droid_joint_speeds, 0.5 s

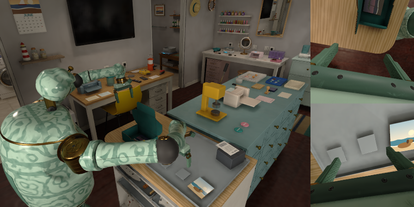R joints 112 52 -121 95 114 -76 66, 528 -327 110, 14 -1 -99, -7 -100 0, 110. L joints 111 36 -97 65 144 -110 -26, 588 248 262, 1 -18 -98, -100 2 -1, 110. Torso joints 347. Base. Camera -107 -844 844, 60 67 -44, 73 -68 -3

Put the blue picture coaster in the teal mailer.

[-0.05, 0.35, 0.04, -0.32, 0.08, -0.03, -0.61, 0.00, -0.01, 0.00, 0.00, 0.00, 0.00, 0.00, 0.00, 0.00, 0.002, 0.000, 0.000, 0.000]
